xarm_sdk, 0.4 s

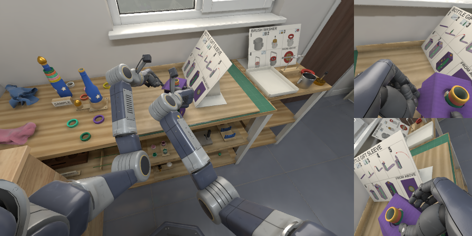R 649 69 962, 84 39 -38, 31 -92 -26, 41, tips 19 18 125, 21 74 125, 4 74 125, -12 73 122, -27 75 109. L 689 158 945, 23 -62 -75, -94 -34 -1, 0, tips 22 -44 80, 17 -48 125, 6 -44 74, -10 -40 66, -22 -39 60. Base. Head 7 49. Camera 111 11 1393, 65 8 -76, 13 -99 0
right.set_servo_cartesian([649.4, 69.3, 961.9, -145.8, -62.4, -12.5])
right.set_gripper_position(361)
right.move_thumb(18.5, 18.3, 124.8)
right.move_index(20.6, 73.9, 125.3)
right.move_middle(4.1, 74.3, 125.0)
right.move_ring(-12.3, 73.5, 122.0)
right.move_little(-27.2, 75.3, 109.4)
left.set_servo_cartesian([689.2, 158.1, 944.6, -179.5, -41.7, -70.3])
left.set_gripper_position(0)
left.move_thumb(21.5, -43.9, 80.3)
left.move_index(17.1, -48.1, 124.6)
left.move_middle(5.9, -43.5, 74.4)
left.move_ring(-10.0, -40.0, 66.2)
left.move_little(-22.4, -39.1, 59.6)
base.move(0.0, 0.0, 0.0)
head.move(7.2, 49.0)

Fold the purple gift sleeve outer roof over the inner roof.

right.set_servo_cartesian([650.4, 69.7, 960.7, -146.2, -62.4, -12.2])
right.set_gripper_position(355)
right.move_thumb(15.5, 18.4, 124.7)
right.move_index(20.6, 73.6, 125.3)
right.move_middle(4.2, 73.5, 124.9)
right.move_ring(-12.3, 73.6, 122.0)
right.move_little(-27.1, 75.5, 109.4)
left.set_servo_cartesian([687.2, 148.0, 921.4, -179.6, -40.3, -70.3])
left.set_gripper_position(2)
left.move_thumb(21.5, -43.8, 80.0)
left.move_index(17.1, -47.7, 124.5)
left.move_middle(6.0, -43.5, 74.3)
left.move_ring(-9.8, -39.6, 66.6)
left.move_little(-22.4, -39.1, 59.5)
